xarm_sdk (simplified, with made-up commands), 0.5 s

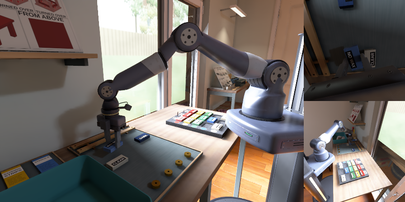R 686 -27 65, 0 0 -100, -81 59 0, 39. Base. Camera 603 598 395, -12 -96 -24, -99 13 -1
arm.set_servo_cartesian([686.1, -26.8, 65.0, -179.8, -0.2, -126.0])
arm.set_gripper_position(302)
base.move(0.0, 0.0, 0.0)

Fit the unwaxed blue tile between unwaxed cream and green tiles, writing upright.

arm.set_servo_cartesian([566.2, -75.8, 88.1, -180.4, -0.2, -86.1])
arm.set_gripper_position(232)
base.move(0.1, 0.0, 0.0)
